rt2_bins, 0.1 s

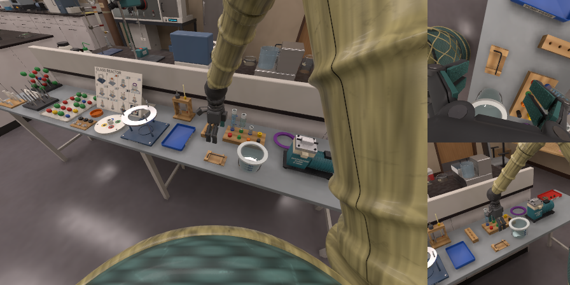R 684 -9 183, 0 -1 -100, 95 -32 0, 112. Base. Head 0 46. Camera 131 0 691, 70 0 -72, 0 -100 0

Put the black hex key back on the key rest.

1 128 128 128 128 128 128 0 128 128 128 128 128
